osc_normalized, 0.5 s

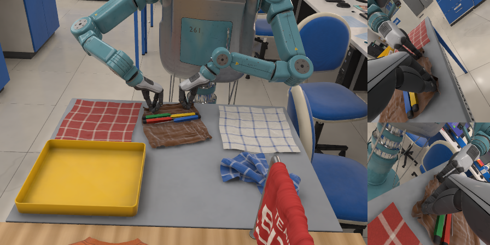R 393 -162 15, -1 3 -100, -37 93 3, 0, tips 12 43 125, 18 50 125, 3 47 125. L 343 -36 15, 1 -2 -100, -37 93 -2, 0, tips 14 -42 125, 20 -49 125, 4 -47 125. Base. Camera 1446 62 685, -82 -8 -56, -13 99 5

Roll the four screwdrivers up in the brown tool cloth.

[0.046, 0.024, 0.093, -0.097, 0.240, 0.013, 1.00, 0.000, 0.000, 0.000, 0.000, 0.000, 0.000, 0.000, 0.000, 0.000, 0.037, 0.005, 0.093, -0.088, 0.226, -0.002, 1.00, 0.000, 0.000, 0.000, 0.000, 0.000, 0.000, 0.000, 0.000, 0.000, 0.000, 0.000, 0.000]
